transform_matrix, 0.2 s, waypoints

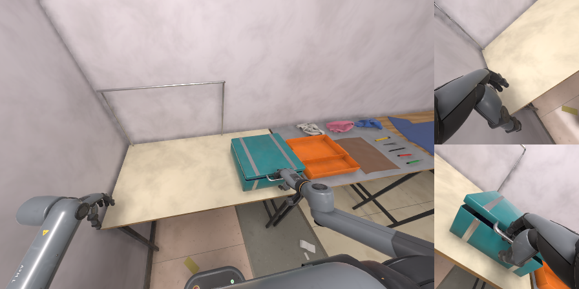R 438 -371 131, 26 1 -97, 97 1 26, 24, tips 17 27 123, 25 66 124, 6 70 126, -14 67 121. L 418 393 151, -20 0 -98, -98 -1 20, 80, tips 17 2 123, 28 -94 125, 6 -95 124, -17 -94 121. Base. Head -10 45. Camera 131 -15 755, 70 -12 -71, -17 -98 0
right matrix: -0.012 0.965 0.262 0.438 1.000 0.011 0.006 -0.371 0.003 0.262 -0.965 0.131; gripper: 0.024; thumb: 0.017 0.027 0.123; index: 0.025 0.066 0.124; middle: 0.006 0.070 0.126; ring: -0.014 0.067 0.121
left matrix: 0.010 -0.979 -0.202 0.418 -1.000 -0.010 -0.003 0.393 0.001 0.202 -0.979 0.151; gripper: 0.080; thumb: 0.017 0.002 0.123; index: 0.028 -0.094 0.125; middle: 0.006 -0.095 0.124; ring: -0.017 -0.094 0.121
base: 0.000 0.000 0.000
head: -0.174 0.786

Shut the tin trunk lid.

right matrix: -0.012 0.965 0.261 0.437 1.000 0.012 0.005 -0.372 0.001 0.261 -0.965 0.149; gripper: 0.025; index: 0.025 0.065 0.125; ring: -0.014 0.065 0.120
left matrix: 0.010 -0.979 -0.201 0.417 -1.000 -0.010 -0.004 0.394 0.002 0.201 -0.980 0.151; gripper: 0.079; middle: 0.006 -0.094 0.124; ring: -0.017 -0.095 0.121
